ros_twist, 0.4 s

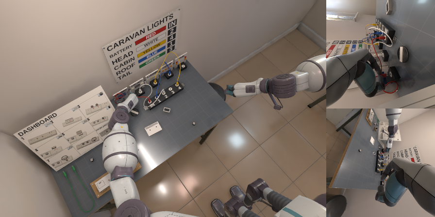R 607 -125 989, 52 -24 -82, 42 91 0, 8, tips 24 38 133, 26 79 135, 9 55 93. L 933 368 864, 80 10 -59, -13 99 -2, 0, tips 24 -43 134, 27 -68 137, 9 -56 78. Base. Camera 366 461 1911, 34 -22 -92, -53 -85 0

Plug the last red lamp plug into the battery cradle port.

right_twist: {linear: {x: 0.000, y: 0.000, z: 0.000}, angular: {x: 0.00, y: 0.00, z: 0.00}}
right_gripper: {position: 0.008}
right_thumb: {thumb_x: 0.000, thumb_y: 0.000, thumb_z: 0.000}
right_index: {index_x: 0.000, index_y: 0.000, index_z: 0.000}
right_middle: {middle_x: 0.000, middle_y: 0.000, middle_z: 0.000}
left_twist: {linear: {x: -0.004, y: 0.002, z: -0.013}, angular: {x: -0.11, y: -0.09, z: 0.00}}
left_gripper: {position: 0.000}
left_thumb: {thumb_x: 0.001, thumb_y: -0.005, thumb_z: -0.001}
left_index: {index_x: 0.001, index_y: 0.005, index_z: -0.003}
left_middle: {middle_x: 0.000, middle_y: 0.000, middle_z: 0.000}
cmd_vel: {linear: {x: 0.000, y: 0.000}, angular: {z: 0.000}}
